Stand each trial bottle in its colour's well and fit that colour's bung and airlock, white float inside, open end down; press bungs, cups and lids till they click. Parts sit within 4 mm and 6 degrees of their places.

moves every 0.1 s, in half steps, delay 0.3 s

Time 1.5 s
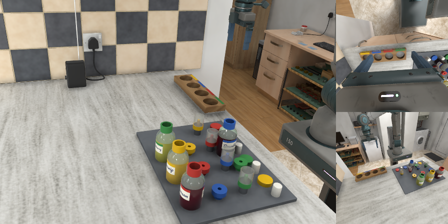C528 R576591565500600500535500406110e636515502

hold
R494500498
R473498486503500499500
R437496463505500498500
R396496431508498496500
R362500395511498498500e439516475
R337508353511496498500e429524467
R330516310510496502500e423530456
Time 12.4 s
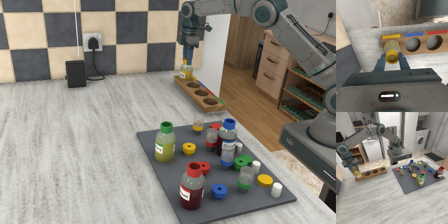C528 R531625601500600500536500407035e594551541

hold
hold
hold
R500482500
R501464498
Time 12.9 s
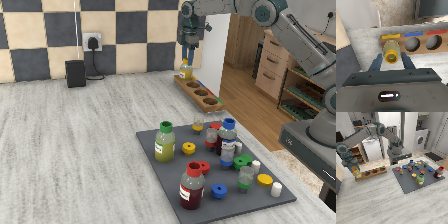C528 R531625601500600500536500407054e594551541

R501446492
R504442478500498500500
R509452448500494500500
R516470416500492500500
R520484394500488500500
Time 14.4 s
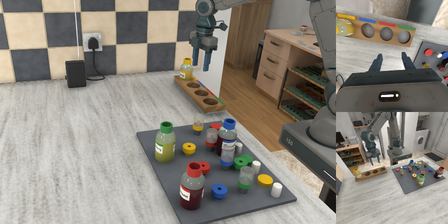C528 R541612548499600500560500420054e615524512

R521502388500478500500
R521502388500478500500
R519502387498478499500
R521502386498480499500
R521502388498480499500
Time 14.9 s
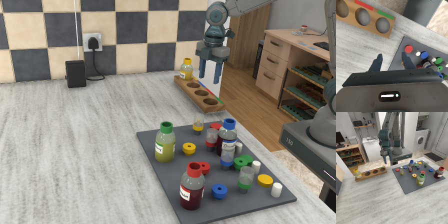C528 R547613520500600501575500433054e625518502

R521502388500480500500
R521502388500482500500
R521502388500484500500
R520504390498486499500
R518508402498488499500
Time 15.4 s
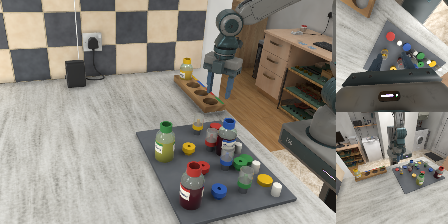C528 R552613491500600500585500448054e631516496

R515512420498492499500
R510514446500494500500
R506516468
R503514486
R500510496
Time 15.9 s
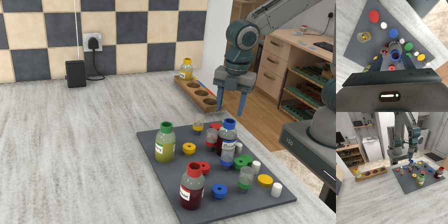C528 R557615466500600500590500457054e632516491

R500506500
hold
hold
hold
R499516502
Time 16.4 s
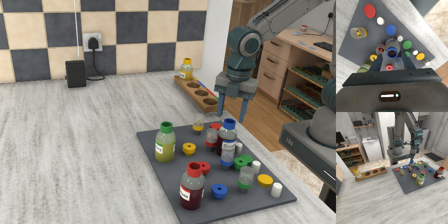C528 R557618463500600500591500458054e630517490

R499534502
R499538502
R500528500
R502514501
hold
hold
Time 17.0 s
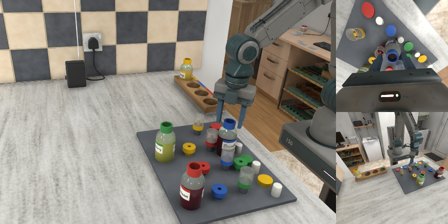C528 R557624464500600500591500458054e627518490

hold
R500500500500500500460
R500500500500500500460
R500500500500500500460
R498500499500500500490
R498490499500500500490
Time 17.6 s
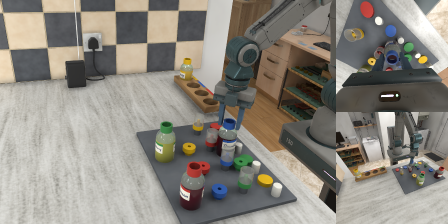C528 R557625464500600500591500458034e627518489

R500474500500500500490
R500446500
R502416501
R499398502
R501400503
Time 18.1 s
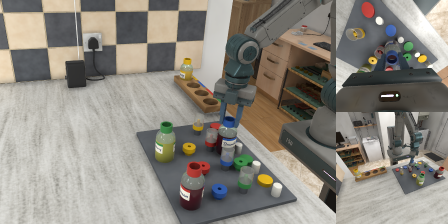C528 R557622464500600500591500458034e628518490

R499422521500504500500
R493450548500512500500
R487476581500520500500
R483492603500528500500
R484504611500534500500
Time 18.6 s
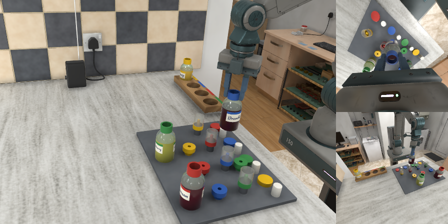C528 R557600466500600500590500456034e637515492

R485508610499538502500
R485510603500540500500
R485510597500540500500
R486510593500538500500
R487510591500538500500
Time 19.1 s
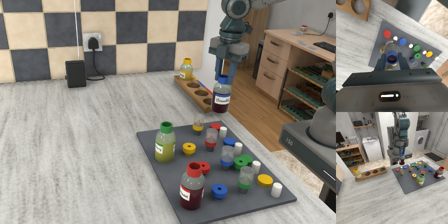C528 R553600492500600500574500433034e638515495

R489508588502540501500
R487510585502540501500
R487508585500540500500
R487508585500540500500
R487508587500540500500
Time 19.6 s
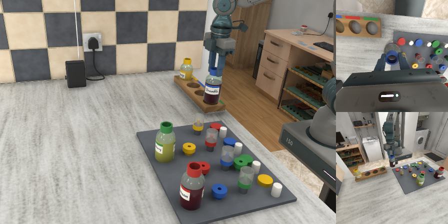C528 R549603515500600500547500412034e632516499

R487510585500538500500
R489510588500538500500
R487510591502540501500
R486510593502540501500
R485510597500540500500
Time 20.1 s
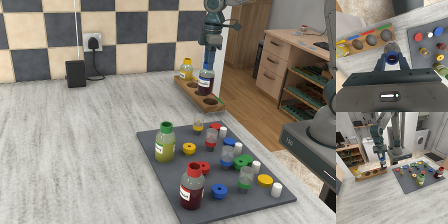C528 R546606537500600500514500401034e624519504

R485510603500538500500
R483512609500536500500
R484516605502532501500
R486518593502526501500
R491520569502518501500
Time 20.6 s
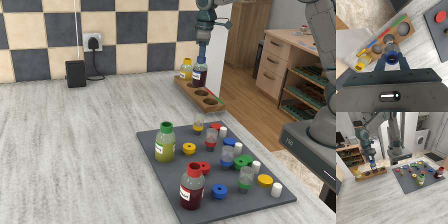C528 R542609563501600500479500402034e612525512

R495518543499510502500
R497516520
R500510506500502500500
R500506500
hold
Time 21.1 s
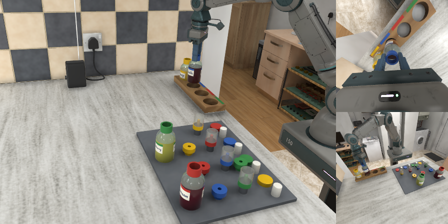C528 R539614581500600499462499408034e603534523

hold
hold
hold
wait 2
R501496498
hold
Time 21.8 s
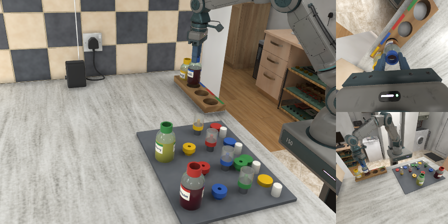C528 R539616581500600500461500408034e602535524

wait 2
R502514501
R503530499
R503540499
R500536500
R500528500
R500516500
hold
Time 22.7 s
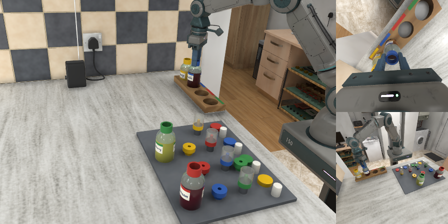C528 R539621581500600500461500408034e601536524

hold
hold
R501500498500500500520
hold
hold
hold
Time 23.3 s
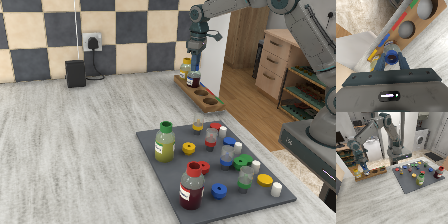C528 R539625581500600500461500408034e600537525

hold
hold
R500482500
R500464500
R500446494
R499440480500498500500
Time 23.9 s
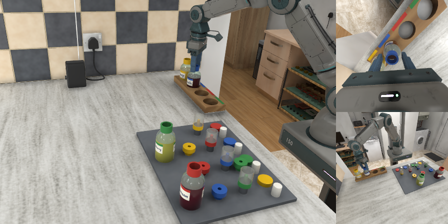C528 R539625581500600500461500408054e600537525

R496450449500496500500
R494466419500494500500
R493484395500492500500
R493492388500490500500
R492498386500488500500
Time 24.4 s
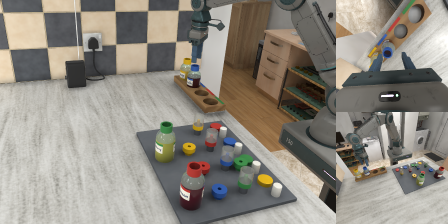C528 R539613575500600500463500407054e604533521

R492500386500486500500
R492502386500486500500
R492502386498486499500
R492502386500486500500
R492502386500484500500
